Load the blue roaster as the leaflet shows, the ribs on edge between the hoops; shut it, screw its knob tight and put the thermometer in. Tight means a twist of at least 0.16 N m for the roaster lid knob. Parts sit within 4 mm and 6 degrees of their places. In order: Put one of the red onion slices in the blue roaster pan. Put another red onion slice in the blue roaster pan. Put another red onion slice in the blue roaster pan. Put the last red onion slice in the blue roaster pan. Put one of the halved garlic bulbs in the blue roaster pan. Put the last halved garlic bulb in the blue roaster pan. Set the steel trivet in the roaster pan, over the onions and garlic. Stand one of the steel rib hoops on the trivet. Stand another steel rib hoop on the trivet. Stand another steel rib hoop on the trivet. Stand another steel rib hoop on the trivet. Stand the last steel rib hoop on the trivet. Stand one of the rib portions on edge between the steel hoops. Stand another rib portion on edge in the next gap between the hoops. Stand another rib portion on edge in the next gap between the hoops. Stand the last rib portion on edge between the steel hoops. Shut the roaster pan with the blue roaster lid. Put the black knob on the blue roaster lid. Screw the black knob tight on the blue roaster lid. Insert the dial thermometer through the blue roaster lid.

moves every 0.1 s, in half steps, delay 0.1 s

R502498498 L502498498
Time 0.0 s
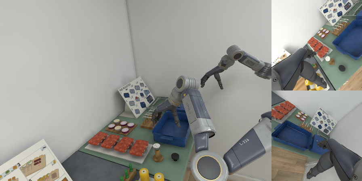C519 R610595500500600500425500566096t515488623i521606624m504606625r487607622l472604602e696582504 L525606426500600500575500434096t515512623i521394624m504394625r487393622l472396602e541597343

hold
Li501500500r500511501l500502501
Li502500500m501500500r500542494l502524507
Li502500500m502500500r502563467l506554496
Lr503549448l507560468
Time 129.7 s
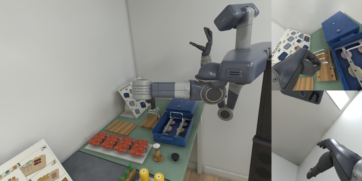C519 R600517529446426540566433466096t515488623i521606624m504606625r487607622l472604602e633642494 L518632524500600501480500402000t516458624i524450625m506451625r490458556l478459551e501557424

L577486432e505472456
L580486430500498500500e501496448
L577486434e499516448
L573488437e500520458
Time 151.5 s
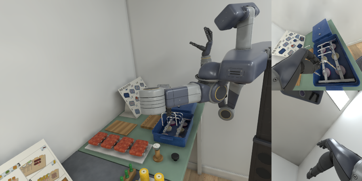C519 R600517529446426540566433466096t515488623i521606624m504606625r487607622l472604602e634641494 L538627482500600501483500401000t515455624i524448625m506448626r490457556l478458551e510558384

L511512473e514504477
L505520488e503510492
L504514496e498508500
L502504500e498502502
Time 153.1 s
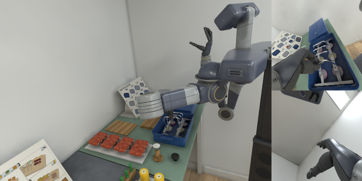C519 R600517529446426540566433466096t515488623i521606624m504606625r487607622l472604602e634641494 L540637489500600500477500403000t515455624i524448625m506448626r490457556l478458551e505566394

L507518533500506500500
L506516523e489508533
L503514512
L504506504502502500500
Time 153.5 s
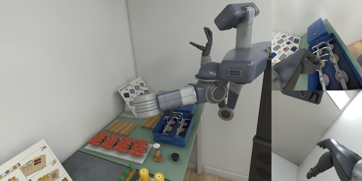C519 R600517529446426540566433466096t515488623i521606624m504606625r487607622l472604602e634641494 L541641495500600500475500403000t515455624i524448625m506448626r490457556l478458551e503569401

L504500500
hold
hold
L502504500
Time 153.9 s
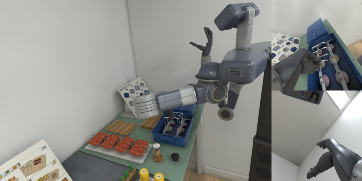C519 R600517529446426540566433466096t515488623i521606624m504606625r487607622l472604602e634641494 L541641495500600500474501403000t515455624i524448625m506448626r490457556l478458551e503569401

L502510500
L502512500
L502512500
L504514498
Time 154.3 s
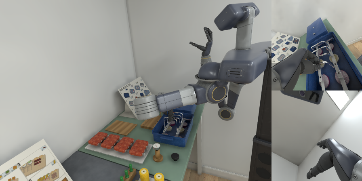C519 R600517529446426540566433466096t515488623i521606624m504606625r487607622l472604602e634641494 L541644495500600500474501403000t515455624i524448625m506448626r490457556l478458551e503571401

L504514498
L502512498
L502510500
hold
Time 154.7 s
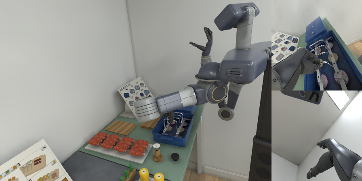C519 R600517529446426540566433466096t515488623i521606624m504606625r487607622l472604602e634641494 L541647495500600500474501403000t515455624i524448625m506448626r490457556l478458551e503574401

hold
hold
L502490498
L502484498
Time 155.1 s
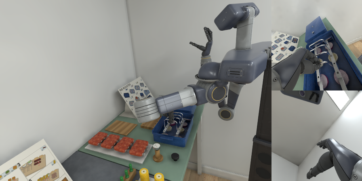C519 R600517529446426540566433466096t515488623i521606624m504606625r487607622l472604602e634641494 L541647495500600500474501403000t515455624i524448625m506448626r490457556l478458551e503573401

L502480498
L502478500
L504480500
L504480498e500482504
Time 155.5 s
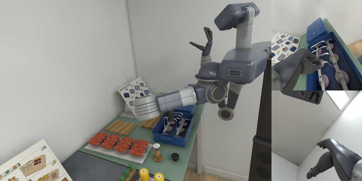C519 R600517529446426540566433466096t515488623i521606624m504606625r487607622l472604602e634641494 L541642495500600501474501403000t515455624i524448625m506448626r490457556l478458551e503571401

L502478496
L501478494500498500500
L502478484
L501480474500496500500
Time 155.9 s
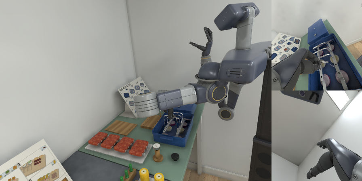C519 R600517529446426540566433466096t515488623i521606624m504606625r487607622l472604602e634641494 L540638493500600501475501403000t515455624i524448625m506448626r490457556l478458551e503566398

L499482470500494500500
L499484468500494500500
L499484468
L497484468498496502500
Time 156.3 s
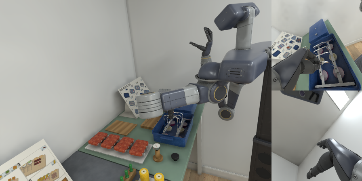C519 R600517529446426540566433466096t515488623i521606624m504606625r487607622l472604602e634641494 L540634486501600501479501402000t515455624i524448625m506448626r490457556l478458551e507564390

L499486470498494502500
L499486472500494500500e520482466
L500488476e517484468
L502490482500498500500e514492481
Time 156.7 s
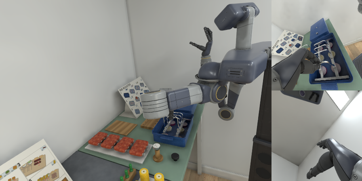C519 R600517529446426540566433466096t515488623i521606624m504606625r487607622l472604602e634641494 L539631480500600500482500402000t515455624i524448625m506448626r490457556l478458551e511560382

L501494490e507494489
hold
L502500500
hold
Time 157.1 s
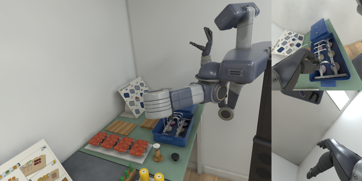C519 R600517529446426540566433466096t515488623i521606624m504606625r487607622l472604602e634641494 L539631479500600500483500401000t515455624i524448625m506448626r490457556l478458551e512559381

hold
L505504509
L508510519
L511514527
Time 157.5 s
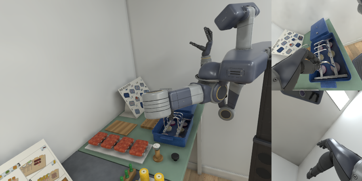C519 R600517529446426540566433466096t515488623i521606624m504606625r487607622l472604602e634641494 L539632481500600500483500401000t515455624i524448625m506448626r490457556l478458551e510560384

L512518535500502500500
L514520540
L516522542
L514520540
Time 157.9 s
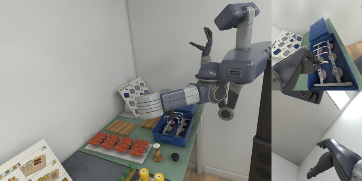C519 R600517529446426540566433466096t515488623i521606624m504606625r487607622l472604602e634641494 L542637489500600500482500402000t515455624i524448625m506448626r490457556l478458551e505567395

L513518533500502500500
L510516523
L507512513e494508517
L504506504
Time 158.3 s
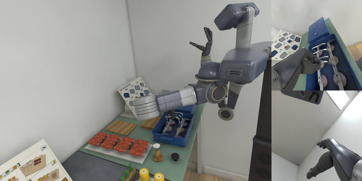C519 R600517529446426540566433466096t515488623i521606624m504606625r487607622l472604602e634641494 L543641495501600500481500402000t515455624i524448625m506448626r490457556l478458551e502571402

hold
hold
hold
L502504500
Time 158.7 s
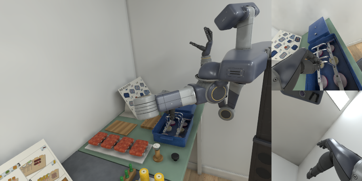C519 R600517529446426540566433466096t515488623i521606624m504606625r487607622l472604602e634641494 L543641495501600500481500402000t515455624i524448625m506448626r490457556l478458551e502571402

L502510500
L502512498
L502512498
L502512500
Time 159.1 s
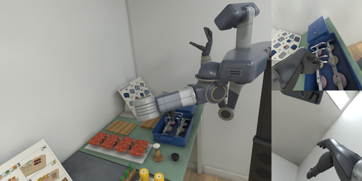C519 R600517529446426540566433466096t515488623i521606624m504606625r487607622l472604602e634641494 L543644495501600500481500402000t515455624i524448625m506448626r490457556l478458551e502573402

L504514500
L504512500
L502510500
Lt501493497
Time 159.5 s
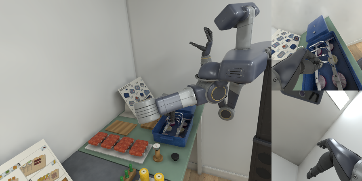C519 R600517529446426540566433466096t515488623i521606624m504606625r487607622l472604602e634641494 L543647495500600500481500402000t515455624i524448625m506448626r490457556l478458551e502576403

Li499503499r500500501l501501501
Li499504499
Lt501492497
L502500498
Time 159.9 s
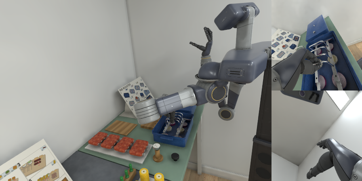C519 R600517529446426540566433466096t515488623i521606624m504606625r487607622l472604602e634641494 L543647495501600500481500402000t515456624i524448625m506449626r490457557l478459552e503576403

L500500496t501497498i499501499m500500498r500501501l500500501
L501498494t500506500i500494500m500494499r500502504l500500503
L501498492t500511500i500491500m500490500r500502507l501503505
L499498492t500511501i501492500l501502506
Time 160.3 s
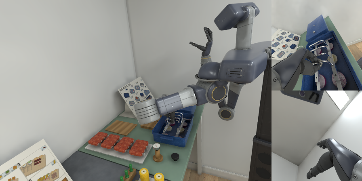C519 R600517529446426540566433466096t515488623i521606624m504606625r487607622l472604602e634641494 L543647494500600500481500402003t515461624i523443625m506443625r490459561l478460555e503575401

L499498494i500495500r500500504
L500494496r500500502
L502480496r500500502l500500501
L502464498
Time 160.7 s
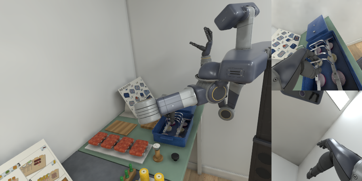C519 R600517529446426540566433466096t515488623i521606624m504606625r487607622l472604602e634641494 L542645493501600500481500402014t515468625i523438625m506438625r490460566l479461559e503573400

L502456500e496462502
L502454502e500460504
L499462514e497472512
L493474529e493484527
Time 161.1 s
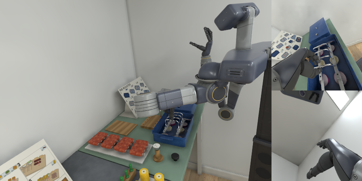C519 R600517529446426540566433466096t515488623i521606624m504606625r487607622l472604602e633641494 L542636494500600500481500402015t515468625i523438625m506438625r490460566l479461560e503566401

L485488549e489496545
L481496568e487504563
L477500584e488508575
L472500592e492512578
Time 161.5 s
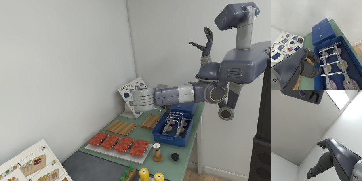C519 R600517529446426540566433466096t515488623i521606624m504606625r487607622l472604602e633641494 L537635509501600500481500402015t515468625i523438625m506438625r490460566l479461560e500566414

L472498594e498512582
L472498594502500502500e502514581
L472498594e508518581
L472498594e512522578
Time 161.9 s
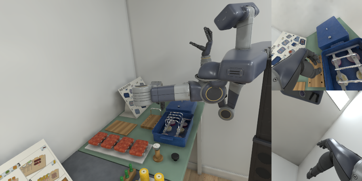C519 R600517529446426540566433466096t515488623i521606624m504606625r487607622l472604602e634641494 L531634531500600500481500402015t515468625i523438625m506438625r490460566l479461560e501569432

L472498594e518520580
L472500592e522520577
L475504582e526518575
L479510570
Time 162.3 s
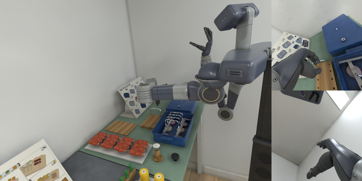C519 R600517530446426540566433466096t515488623i521606624m504606625r487607622l472604602e633641494 L524635551500600500481500402015t515468625i523438625m506438625r490460566l479461560e506573450

L482524554
L488538537
L494538519
L497528508
